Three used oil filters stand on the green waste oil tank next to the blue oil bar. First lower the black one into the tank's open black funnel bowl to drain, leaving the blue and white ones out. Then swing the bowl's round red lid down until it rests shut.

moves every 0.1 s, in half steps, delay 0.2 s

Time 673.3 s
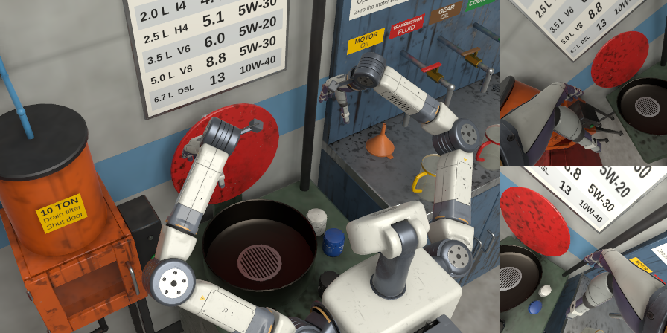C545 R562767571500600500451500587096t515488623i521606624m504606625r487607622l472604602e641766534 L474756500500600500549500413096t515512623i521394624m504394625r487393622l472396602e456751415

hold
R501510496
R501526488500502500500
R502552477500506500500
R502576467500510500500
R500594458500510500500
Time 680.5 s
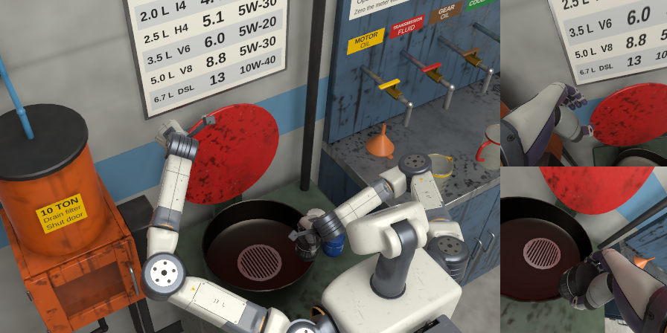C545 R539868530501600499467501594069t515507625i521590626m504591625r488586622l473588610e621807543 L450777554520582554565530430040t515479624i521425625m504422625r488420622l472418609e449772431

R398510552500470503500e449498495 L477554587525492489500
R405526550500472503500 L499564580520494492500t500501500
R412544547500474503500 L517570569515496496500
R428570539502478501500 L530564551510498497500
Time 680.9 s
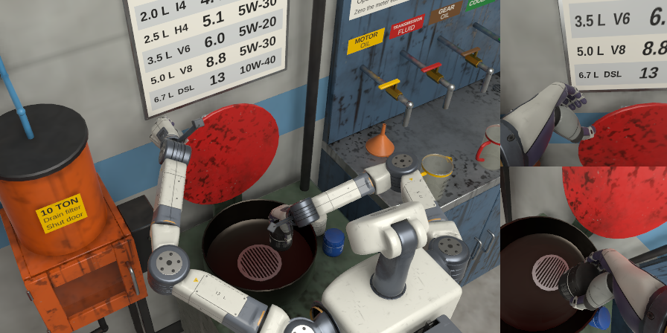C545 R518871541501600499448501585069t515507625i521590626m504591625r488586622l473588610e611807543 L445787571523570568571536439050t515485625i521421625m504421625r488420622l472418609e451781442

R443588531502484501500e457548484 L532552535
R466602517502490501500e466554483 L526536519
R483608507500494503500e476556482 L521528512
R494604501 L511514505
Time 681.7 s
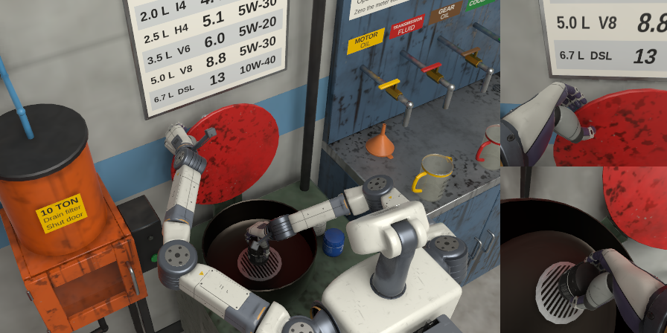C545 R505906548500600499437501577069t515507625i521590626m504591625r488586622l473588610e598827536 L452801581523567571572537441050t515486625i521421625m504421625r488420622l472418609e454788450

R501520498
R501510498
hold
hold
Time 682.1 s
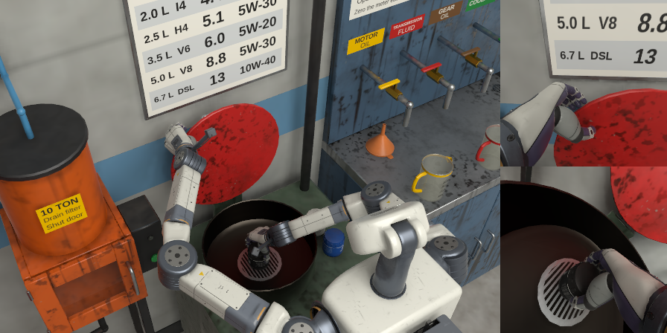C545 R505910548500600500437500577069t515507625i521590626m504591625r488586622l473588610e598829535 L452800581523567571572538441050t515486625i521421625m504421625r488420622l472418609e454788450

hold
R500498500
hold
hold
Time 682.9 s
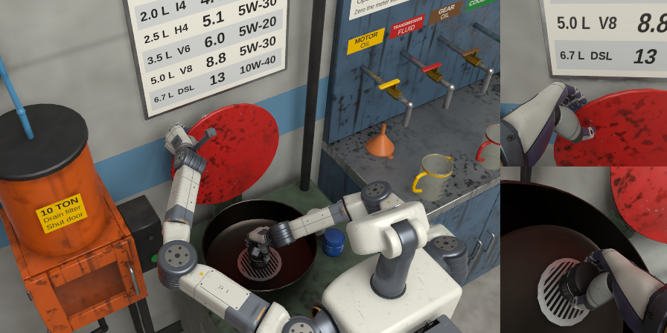C545 R505910548500600500437500577069t515507625i521590625m504591625r488586622l473588610e598829535 L452800581523567571572538441050t515486625i521421625m504421625r488420622l472418609e454788450

hold
R500500500t500518499i499488500m501493500l500501500 L506506505t500495500i500505500m500505500r500505500l500506500
R500498500t500505500i500496500m500498500l499500500 L510510507
R500486500t500499500i500501500m500501500r500501500l500501500 L508508506t500495500i500505500m500505500r500505500l500505500
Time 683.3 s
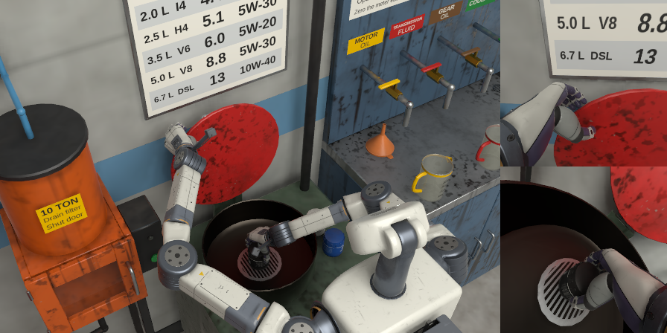C545 R505910548500600500437500577069t515507625i521590625m504591625r488586622l473588609e598829535 L453801581523567571572538441048t515485625i521422625m504422625r488421622l472420609e454788450

R500470500t500497500i500503500m500503500r500504500l500504499 Lt500496500i500505500m500504500r500505500l500505500
R500444500t500495500i500506500m500505500r500507500l500507497 L501500498t500496500i500505500m500504500r500505500l500505500
R501422498t500489500i500509500m500508500r500512500l500508497 Lt500496500i500505500m500504500r500505500l500505500
R501406498i500506500r500510500l500507497e513444519 Lt500495500i500505500m500504500r500505500l500505500
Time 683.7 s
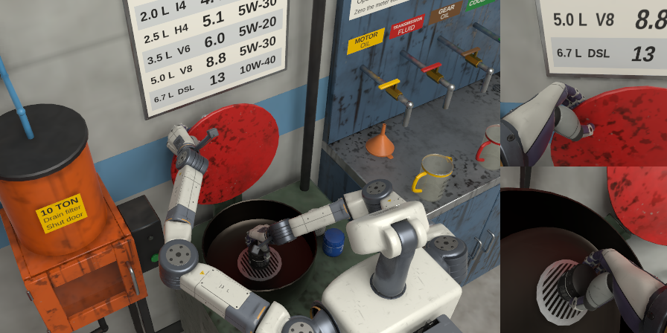C545 R505904548500600500437500578076t515503625i521594625m504594625r488590622l473591609e599826536 L454802582523567571572538441035t515479625i521429625m504428625r488428622l472427609e454789451

R504400495l499507497e509438519 Lt500495500i500505500m500504500r500505500l500505500
R508398486500502500500l499505498e513440517 Lt500495500i500505500m500504500r500505500l500505500
R514398473 Lt500495500i500505500m500504500r500505500l500505500
R522404459502502501500 Lt500495500i500505500m500504500r500505500l500499500
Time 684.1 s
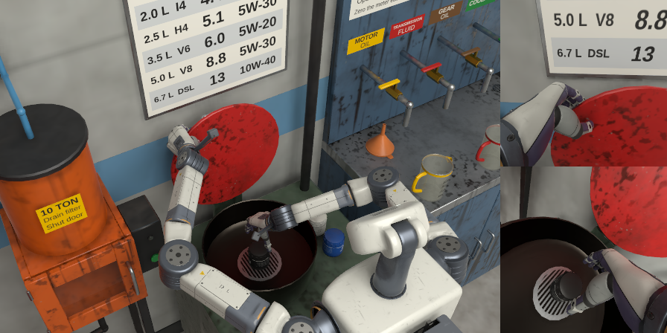C545 R506884547499600500437499578092t515493625i521600625m504600625r487600622l472598605e602815540 L454802582523567571572538441024t515473625i521436625m504433625r488435622l472433609e454789451

R529414449503504500500 Lt500495500i500505500m500504500r500505500
R533420440503506500500e513456507 Lt500500499i500505500m500504500r500505500
R536424437502506501500e509454504 Li500501499m500504500r500503500
R534430438502506501500 Li500501499m500504500r500500499
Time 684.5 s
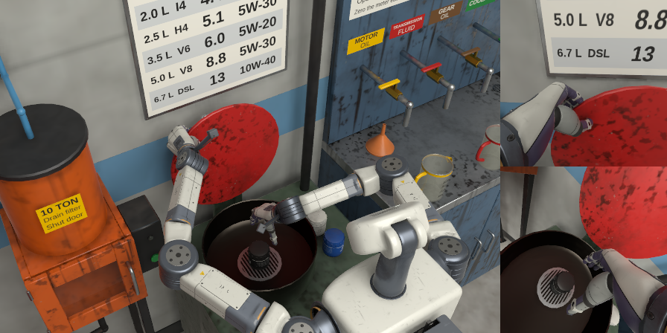C545 R511865537499600502440497580092t515493625i521600625m504600625r487600622l472600605e606806542 L454802582523567571572538441016t515470625i521440626m504438625r487440622l472432609e454789451

R531438443500506500500 Lm500505500
R523452458 Lm500505500
R515470472500502500500 Lt500497500i500501500m500500499
R508484486 Lt500491498i500504498m500501498l500501500
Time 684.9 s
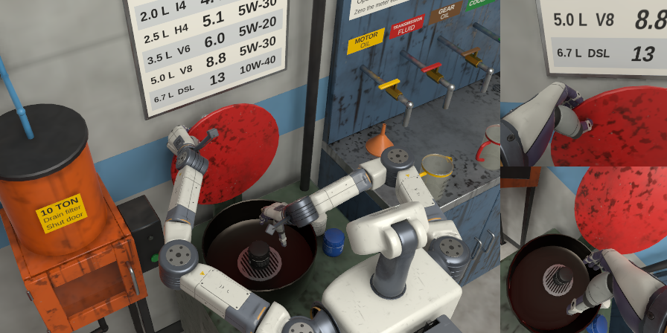C545 R517853526497600503443496582092t515493625i521600625m504600625r487600622l472600605e607799542 L454802582523567571572538441015t515471624i521440625m504442626r487439622l472432609e454789451

Lt501485496i500508498m500503498r500502500
Lt501485495i499508497m500505498r500502499
Lr500503499l500501500
Lt501486496m500505498l500502500
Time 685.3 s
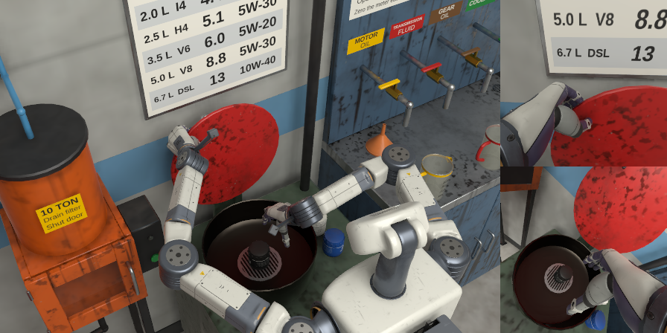C545 R518850524497600504443496582092t515493625i521600625m504600625r487600622l472600605e607798542 L454802582523567571572537441011t515468624i521442625m504442625r487440622l472432609e454789451

Li500507498
hold
L498498499
hold
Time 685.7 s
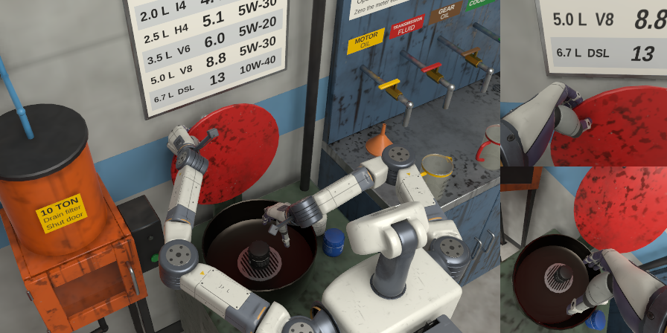C545 R518851524497600503443496582092t515493625i521600625m504600625r487600622l472600605e607798542 L454802582523567570571537441011t515468624i521442625m504442625r487440621l472433609e454789451

hold
R504500491t500510500i500488500m500488500r500489500l500491504 L506498485503500502500
R507498483500502500500 L514498471505502504500
R514496471t500509499i500490499m500488500r500489500l501490503 L525500449509506504500
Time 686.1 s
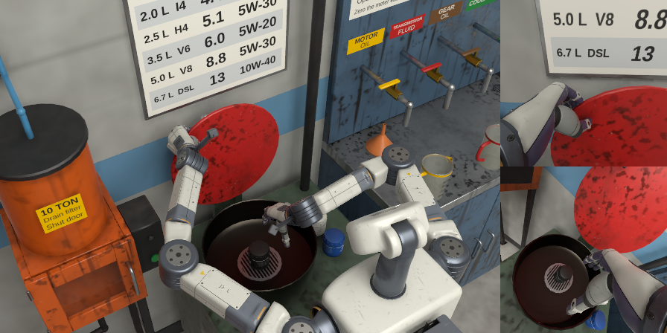C545 R519851523497600503443496582086t515496625i521596626m504597625r488597622l472598606e607798542 L454802581523567571571538441011t515468624i521442625m504442625r487440621l472433609e454789450

R518494461503502500500t500508499i500490500m500488500r500489500l501489501 L533504433511510505500
R522490452503504500500t500510500i500488500m500488500r500489500l500487500e487490498 L543512415511512508500e460530425
R524482446502506501500t500511500i500488500m500489500r500489500l500490500e481484496 L548518409513514509500e463534414
R524470446502506501500t500511500i500495500m500495500r500495500 L550526403515514511500e466546414
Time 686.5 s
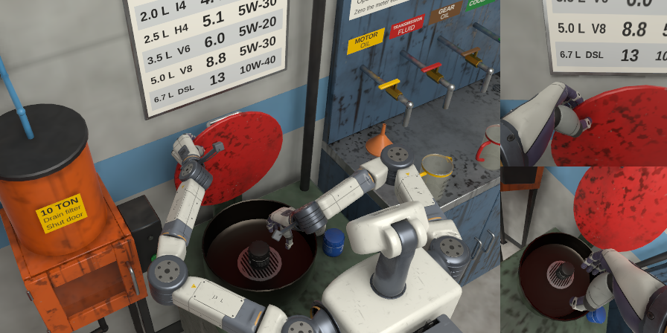C545 R522850516497600504445495583056t515509624i521580626m504580625r488581622l473581609e606797542 L461803569525563573565545439009t515467623i521442625m504442625r487440621l472434609e447794438

R522458452503504500500t500500499m500499500r500496500l500498500 L550534406513514512500e475548418
R515448462503504500500t500505499i500495499m500497499 L549540407512514514500t502487496i500508498m501506498r501503499l500501500
R511440474502504501500t500501500i500499500m500499500e488448489 L548548409512516514500
R504432488t500508500i500497500m500498500e499426487 L547554413512516514500
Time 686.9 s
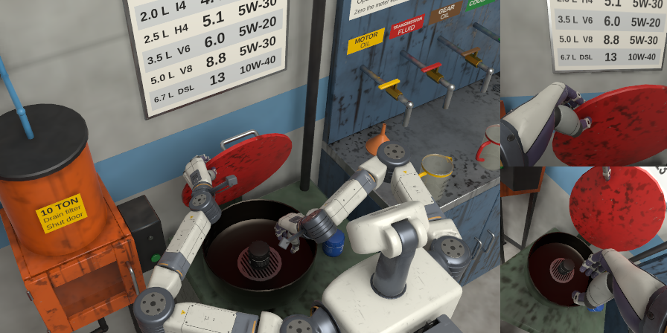C545 R527842507496600506448493585042t515517624i521574625m504574625r488575622l473576609e601792541 L471809550527558577555556438008t515466623i521443625m504443625r487441621l472435609e441803421

R498430499500502500500t500501500i500501500m500500501 L545560417512514514500t501485495l500501500
R495430506500504500500i500501500e507446490 L544566421511514515500
R495432511e513434485 L541572426510514517500
R492432514e517434483 L540578430510512517500
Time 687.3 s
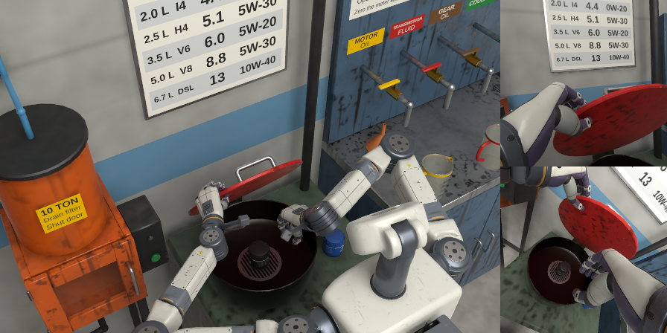C545 R527828506496600507450492586037t515521624i521573625m504573626r488574622l473576609e602780539 L481821532529554579542567439008t516467624i522445625m505444625r488443621l472436609e440815405

R489438519502502501500e514458488 L538582434510510517500t501484495i499506498r500499500l500501500
R482466532 L533586440509510519500
R475498546 L530588448509510519500e519542452
R473530547 L524582456507508517500
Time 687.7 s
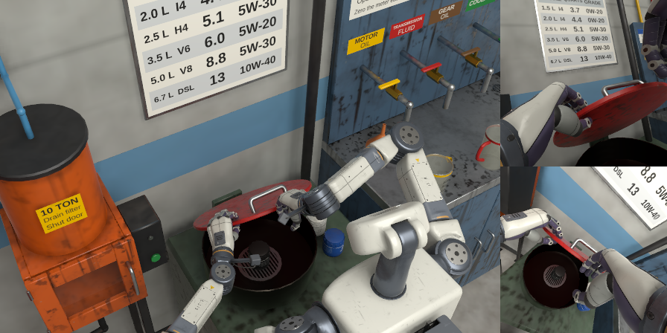C545 R524816510495600507451491587039t515520624i521573625m504573626r488574622l473576609e605771536 L489837518528552581529576442008t515467624i521445625m505445625r488442620l472437609e444825393

R477546542 L520570465507508515500
R480556535 L512550477506506512500t502482494i500504499m500503500l500501500
R482558532 L508534486504504508500
R485562524 L503516492
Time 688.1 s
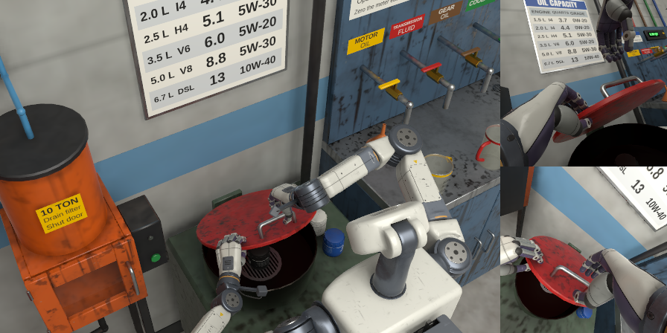C545 R520824519496600507451492587039t515520624i521573625m504573626r488574622l473576609e605777538 L493852511527550582517581444008t515468624i521446624m505445625r488442620l472437609e447832386

R492562519 L502506497499500502500
R496554509 L500500500
R498546503
R499536502
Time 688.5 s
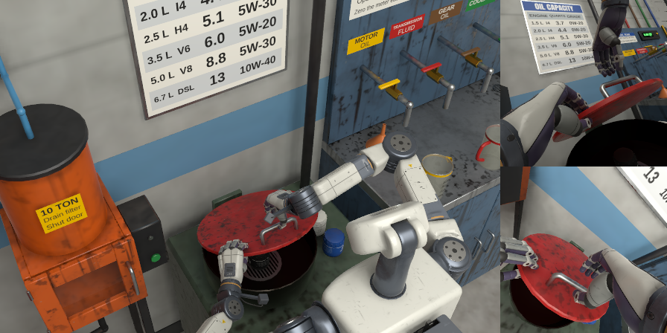C545 R517836523496600507451492587039t515520624i521573625m504573626r488574622l473576609e604784540 L494854510526550582515582445008t515468624i521445625m504445625r488442620l473438609e448833386

R499528502
R499520502
R500518500
hold
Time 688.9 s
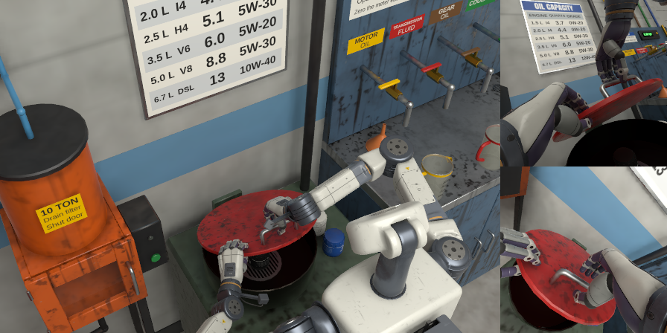C545 R517843523495600507451491587039t515520624i521573625m504573626r488574622l473576609e603788541 L494854510526551582515582445008t515468624i521446625m504445625r488442620l473438609e448833386

hold
hold
Rt500504500i500495500m500494499r500494500l500495500
hold
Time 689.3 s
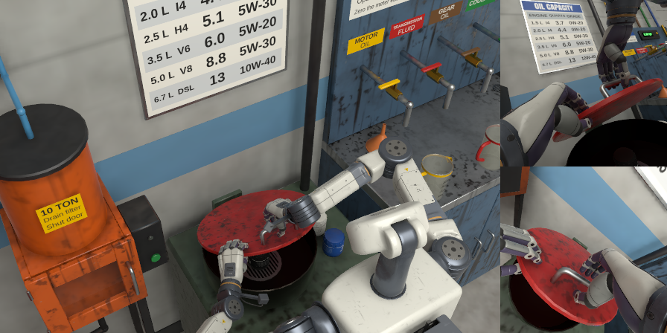C545 R517844523495600507451491587039t515520624i521573625m504573626r488574622l473576609e603789541 L494854510526551582515582445008t515468624i521446625m504445625r488442620l473438609e448833386

Ri500495500m500494500r500494499l500495500
Rt500503500i500495500m500495500r500494499l500495500
Rt500503500i500495500m500495500r500495500l500495500
Ri500495500m500495500r500496500l500495500
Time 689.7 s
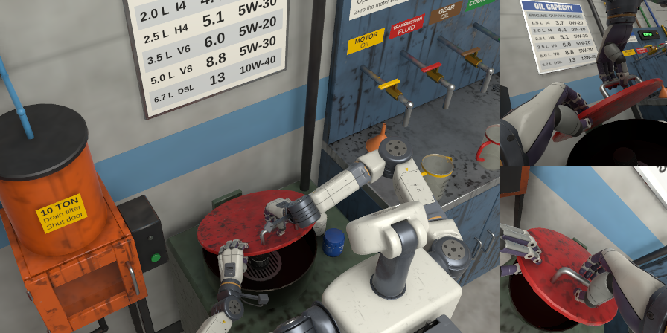C545 R517844523495600507451491587028t515524624i521567625m504566625r488566621l472569609e603789541 L494854510526551582515582445008t515468624i521446625m504445625r488442620l473438609e448833386

Rt500503500i500495500m500495500r500495500l500495500
Rt500503500i500495500m500495500r500495500l500495500
Rt500504500i500495500m500495500r500495500l500495500
Rt499504500i500495500m500495500r500495500l500495500
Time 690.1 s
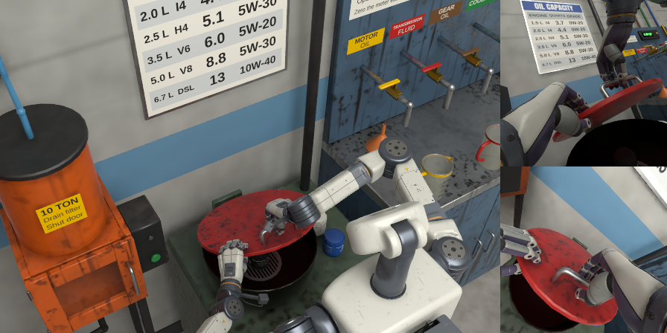C545 R517844523495600507451491587018t516527624i521560625m504559625r488560622l472563609e603789541 L494854510526551582515582445008t515468624i521446625m504445625r488442620l473438609e448833386

Rt499504500i500495500m500495500r500495500l500495500
Rt500504500i500494500m500495500r500495500l500495500
Rt500504501i500494500m500496500r500500499l500495500
Rt500504500i500497499m500499499r500501499
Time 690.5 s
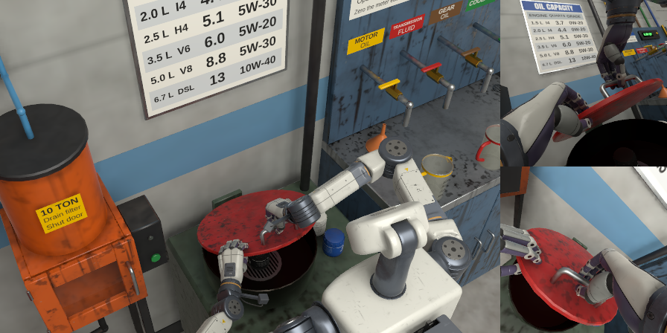C545 R517844523495600507451491587007t515532624i521554626m504554626r487555622l472556609e603789541 L494854510526551582515582445008t515468624i521446625m504445625r488442620l473438609e448833386

Rt501505499i500496498m501498499r500498499l501494500
Rt501513495i499491496m501496498r500499500l501499500
R501500498t502521492i499487494m501494497r501498499l501498499
Rt502523491i499487494r501497499l501498499 Lt502481493m500502499l500501500
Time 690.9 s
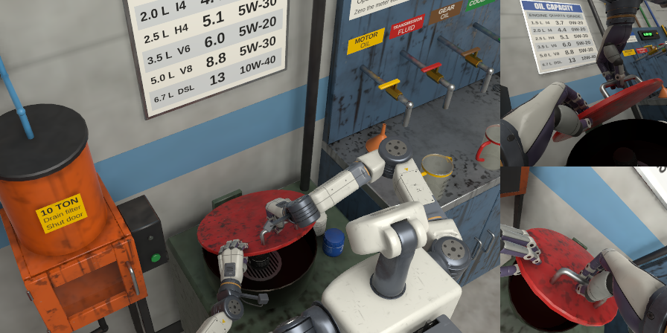C545 R517844524495600508451491587004t515533625i521553626m504552625r487555621l472552610e603789541 L494854510526551582515582445008t516468624i521446625m504445625r488442620l473438609e448833386

Ri499488494r500498499l500499500
Rr500499500
hold
Rr500498499l501497499
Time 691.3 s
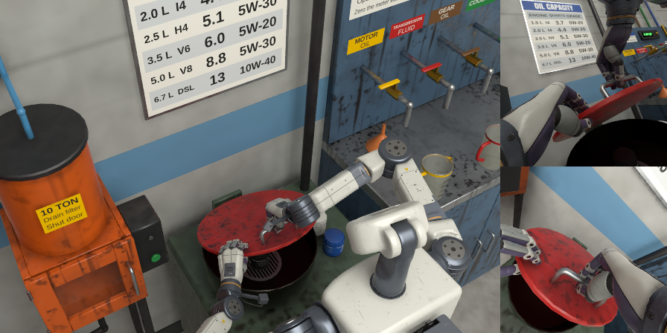C545 R517844523496600507451491587001t515535624i522551625m505551625r488554621l472553610e603789541 L494854510526551582515582445008t516468624i521446625m504445625r488442620l473439609e448833386

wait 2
Lt501490497i500502499m500501499
Lt501500500i500501500m500501500
Lt500502500i500498500m500498500r500498500l500498500
Lt500503499i500495500m500495500r500495500l500495500
Lt500508499i500487500m500487500r500490500l500491500
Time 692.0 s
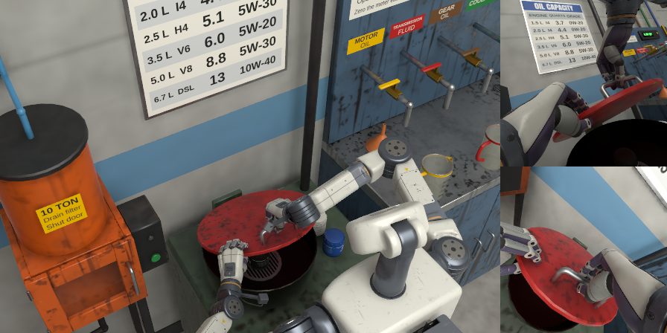C545 R517844523496600508451491586001t515535624i522551625m505551625r487554621l472553610e603789541 L493854510526550582515582445010t516471625i521446625m504445625r488442620l473439609e448833386

R501498498500502500500 Lt500518499i500480500m500479500r500487501l500487501
Ri498490496m500497499r501497499 Lt499514500i500483501r500488501l500487500
Lt499505500r500490501
Lt500498500l500496499
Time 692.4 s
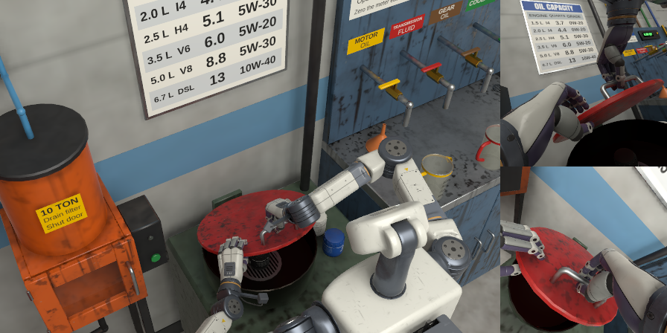C545 R517844523496600508451491587001t515535624i522551625m505551625r487554621l472553610e603789541 L493854510526551582515582445041t516484624i521429625m504428625r488429621l473426610e448833386

R500496500
hold
Le510518490
Le520534482
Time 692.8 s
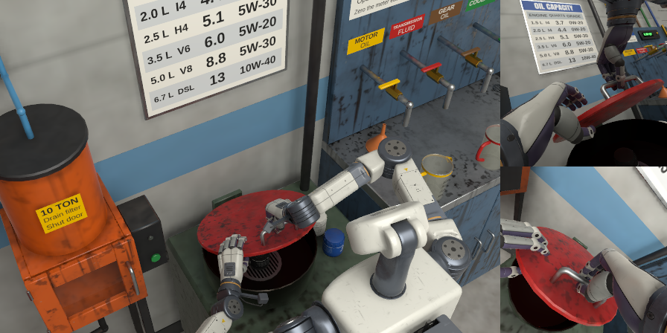C545 R517844523496600508451491587001t515535624i521551625m505551625r488554621l472553610e603789541 L493854510526551582515582445047t515484624i521423626m504422625r488422622l473420609e448833386

Le524540480
Le526540481
Le527540483
Le530542485
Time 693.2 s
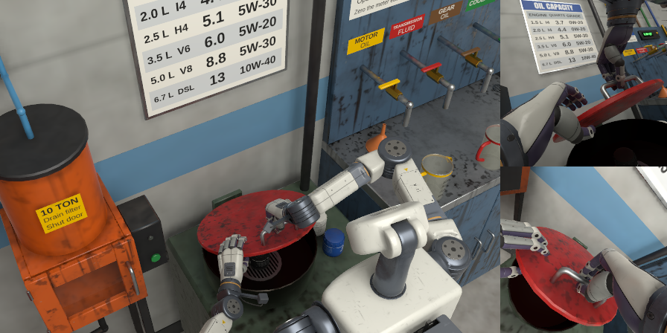C545 R517844523496600508451491587001t515535624i521551625m505551625r488554621l472553610e603789541 L493854510526551582515582445047t515484624i521423626m504422625r488422622l473420609e452840382

Rt502520492l502497499 Le532542486
Le531538488
Le530534489
Le526530491
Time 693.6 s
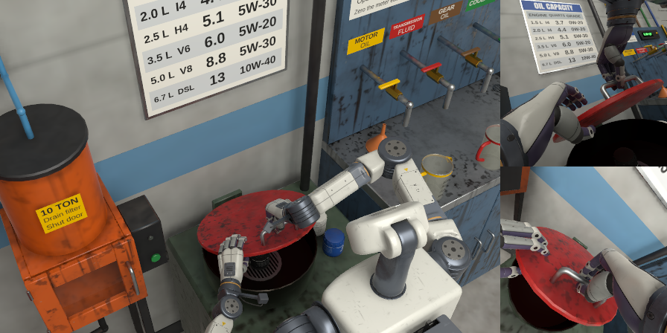C545 R517844523496600508451491587001t515535624i521551625m505551625r488554621l473553610e603789541 L493854510526551582515582445047t515484624i521423626m504422625r488422622l473420609e458848379

L498496489
L495490477
R502504497500502503500 L490484456
R504518491504502505500 L484478440
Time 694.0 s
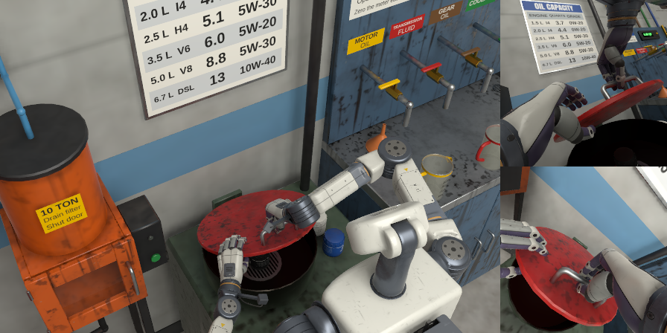C545 R517844523496600508451491587001t515535624i521551625m505551625r488554621l473553610e603789541 L493853508526551582515582445047t515484624i521423626m504422625r488422622l473420609e462851376

R511540481506500505500 L476474426
R514558473511500505500 L467468419
R517574470513502507500 L462470423
R517582470513502509500i499491496m500498499 L461472430
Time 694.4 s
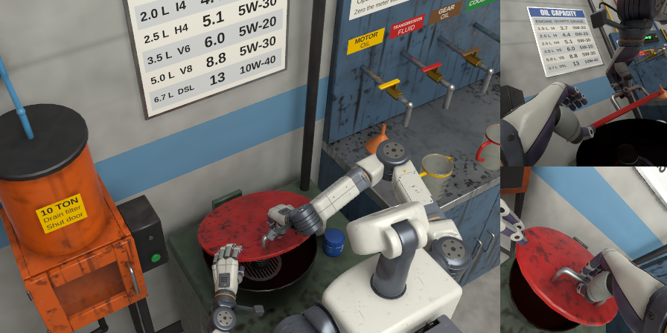C545 R519852520493599513451486586001t516535624i521551625m505550625r488554621l473552609e601794541 L488848493526551582515582445047t515484624i521423626m504422625r488422622l473420609e470849360

R514584473513500509500 L467478447
R514580478513500509500e476548492 L477484464
R510566483510502507500e475538490 L487490481
R507552487506502505500
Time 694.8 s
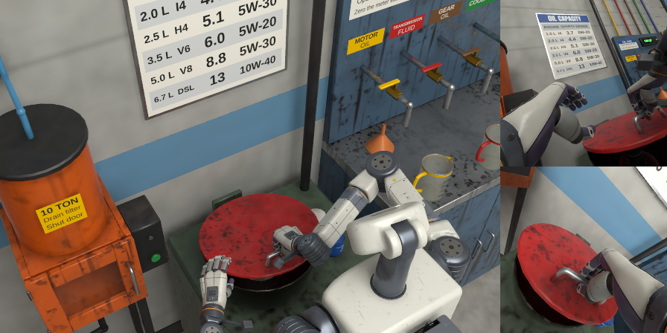C545 R522869515488597523452474584001t516535624i521551625m504550625r488554621l473552609e596805540 L482843482526551582515582445047t515484624i521423626m504422625r488422622l473420609e481850349

R503532492505502504500
R504520495m500499499r500497498
R502512497500500503500
R502512497500500503500i499492497
